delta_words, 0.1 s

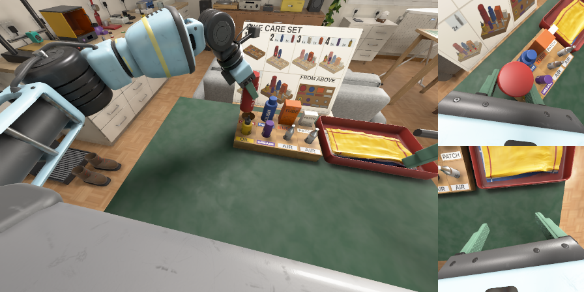R 436 246 149, 1 99 14, 100 0 -8, 99. L 105 271 447, 54 82 18, 32 0 -95, 49. Base. Head 12 52. Camera 417, 0 79 61, 100 0 0

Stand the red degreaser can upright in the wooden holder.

R right 0 L right 10 down 3 near 1 tipaway 0 close 6 B500500500
